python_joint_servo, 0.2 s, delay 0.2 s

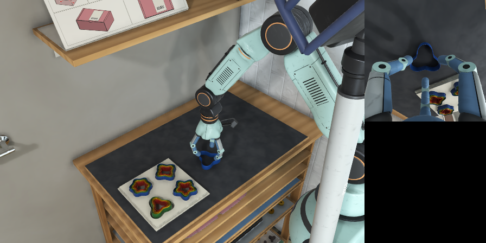R joints -13 30 113 -2 33 -105, 436 106 925, -1 0 -100, -50 87 0, 60, tips 0 -38 147, 33 19 147, -33 19 147. Torso joints 312. Base. Camera -255 777 1823, 61 -49 -62, -64 -77 -3
arm.servo_j([-0.234, 0.520, 1.971, -0.037, 0.574, -1.827])
arm.gripper.move(0.060)
arm.move_thumb(0.000, -0.038, 0.147)
arm.move_index(0.033, 0.019, 0.147)
arm.move_middle(-0.033, 0.019, 0.147)
torso.move(0.312)
base.move(0.000, 0.000, 0.000)

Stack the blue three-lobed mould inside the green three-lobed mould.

arm.servo_j([-0.236, 0.526, 1.971, -0.043, 0.567, -1.819])
arm.gripper.move(0.061)
arm.move_thumb(0.000, -0.039, 0.147)
